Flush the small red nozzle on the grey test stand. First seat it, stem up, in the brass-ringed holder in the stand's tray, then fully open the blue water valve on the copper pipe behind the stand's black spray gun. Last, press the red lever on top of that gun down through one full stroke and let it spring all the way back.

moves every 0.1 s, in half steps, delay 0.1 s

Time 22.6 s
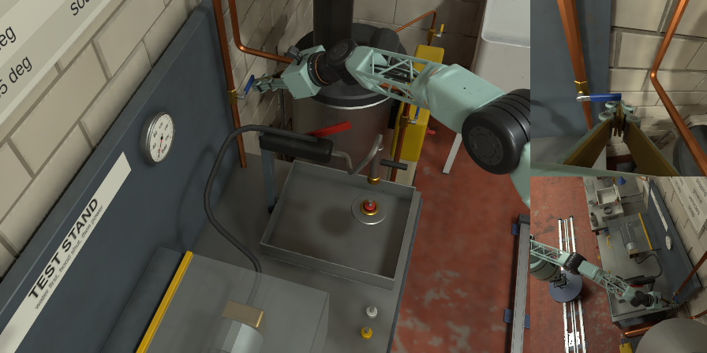C552 R476752534429556544552500585000e594669401

R495452486
R493452480
R489456472
R487462468
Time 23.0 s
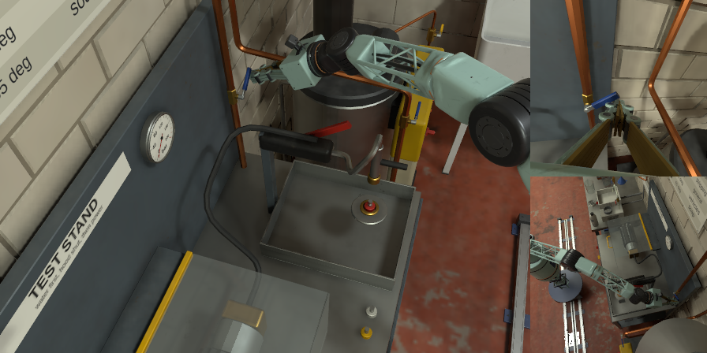C552 R475742531429555544553500585000e594659398

R485468461
R483476457
R485484461
R487492468
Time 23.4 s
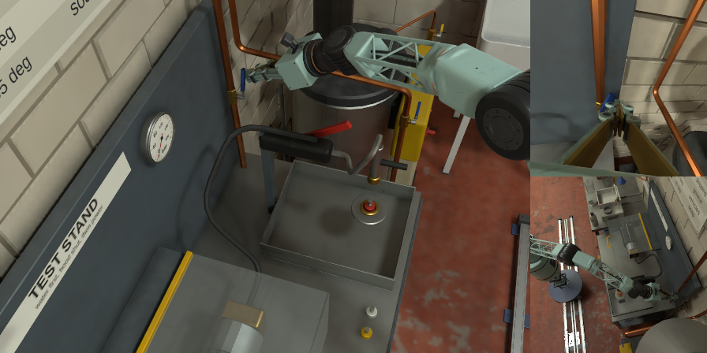C552 R472736523429555544553500585000e593649393

R489498472
R491500476
R494502485
R494502491
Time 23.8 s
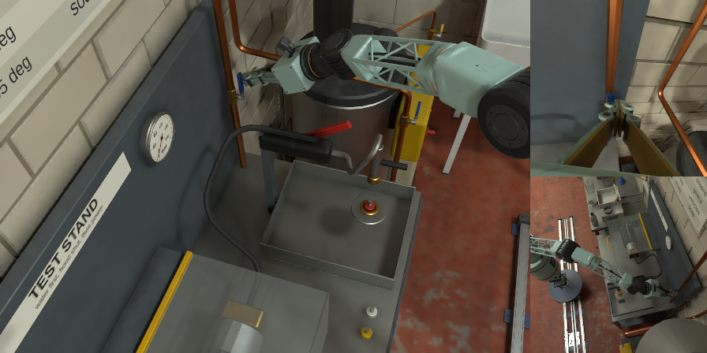C552 R471736520430555544553500585000e592646391

R496502492
hold
R499500492
R511492488498498499500
R529482485498498496500
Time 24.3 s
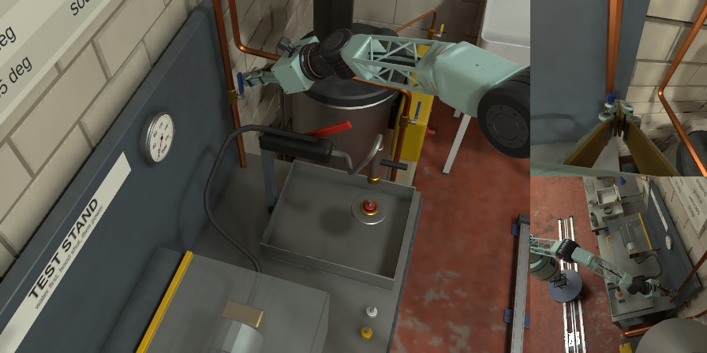C552 R471736519430556544553500585000e593645390

R552466477496498492500
R570460470491500488500
R576462452487500480500
R572468434484498475500
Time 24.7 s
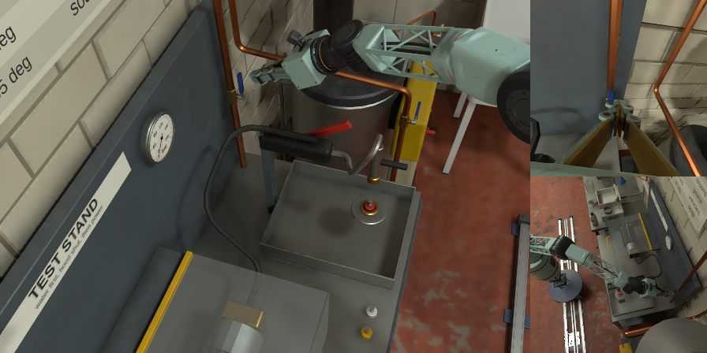C552 R483728514433561542553500585000e600629385

R564470423480496470500
R564474423480496467500
R565474421480498467500
R564472418480498467500
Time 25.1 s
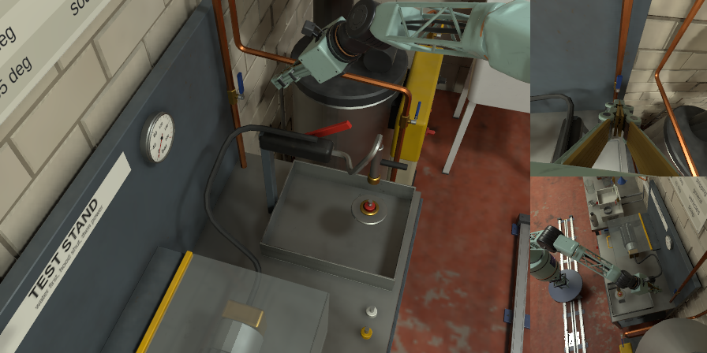C552 R497722498444576534551500586000e605613376

R563472420478498466500
R564476423480498467500
R567486425483498470500
R567498428485498474500
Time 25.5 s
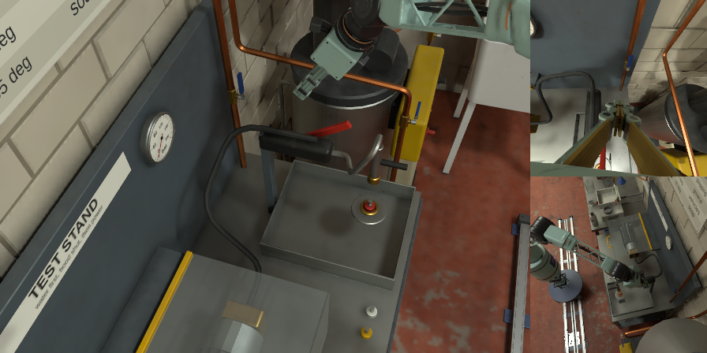C552 R511716481460589524551499586000e608602367

R561512443487498480500
R552526461
R539528475
R526520482
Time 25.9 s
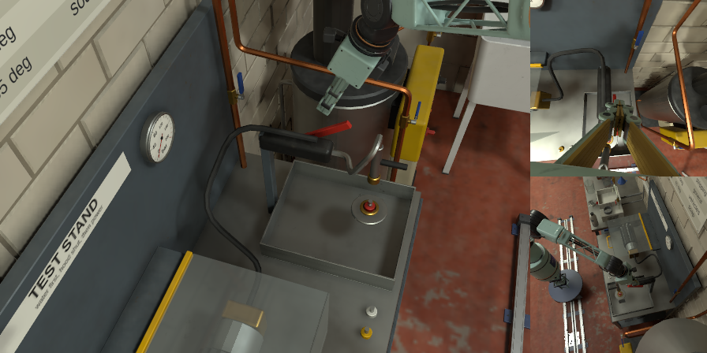C552 R523719469469593519550499587000e611596362

R512510491495500496500
hold
hold
hold
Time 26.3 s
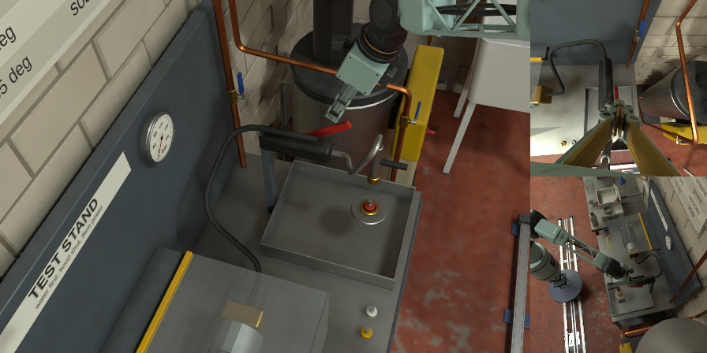C552 R525720468470594517550500587000e612596363

R511510496
R520524493
R524532491
R524532491
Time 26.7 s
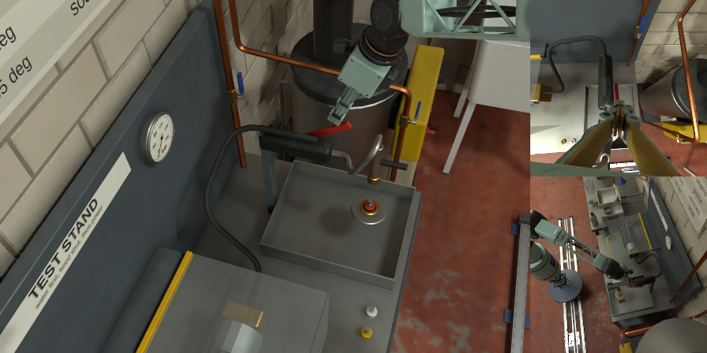C552 R528724467470594517550500587000e613595363

R520534493
R516532495
R514530495
R510526497
